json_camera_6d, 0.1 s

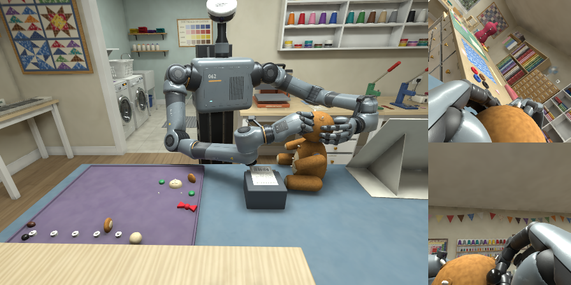R 321 -57 696, 90 11 41, 41 -48 -77, 0, tips 16 42 105, 24 50 108, 6 45 63, -14 43 56. L 369 -57 718, -99 -4 15, 16 -43 89, 96, tips 16 20 119, 28 -93 126, 6 -98 126, -17 -92 122. Base. Camera 469, -2 -91 -42
{"right": {"position": [0.321, -0.057, 0.696], "rotation": [-0.117, -0.870, 0.479, 0.412, -0.481, -0.774], "gripper": 0.000, "thumb": [0.016, 0.042, 0.105], "index": [0.024, 0.050, 0.108], "middle": [0.006, 0.045, 0.063], "ring": [-0.014, 0.043, 0.056]}, "left": {"position": [0.369, -0.057, 0.718], "rotation": [-0.032, -0.903, -0.429, 0.155, -0.429, 0.890], "gripper": 0.096, "thumb": [0.016, 0.020, 0.119], "index": [0.028, -0.093, 0.126], "middle": [0.006, -0.098, 0.126], "ring": [-0.017, -0.092, 0.122]}, "base": [0.000, 0.000, 0.000]}

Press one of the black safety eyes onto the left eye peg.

{"right": {"position": [0.322, -0.056, 0.699], "rotation": [-0.117, -0.868, 0.482, 0.413, -0.484, -0.771], "gripper": 0.000, "thumb": [0.020, 0.058, 0.096], "index": [0.023, 0.032, 0.095], "middle": [0.006, 0.045, 0.063], "ring": [-0.013, 0.043, 0.056]}, "left": {"position": [0.370, -0.056, 0.717], "rotation": [-0.032, -0.901, -0.432, 0.145, -0.432, 0.890], "gripper": 0.084, "thumb": [0.017, -0.016, 0.126], "index": [0.027, -0.065, 0.124], "middle": [0.006, -0.082, 0.125], "ring": [-0.019, -0.086, 0.122]}, "base": [0.000, 0.000, 0.000]}
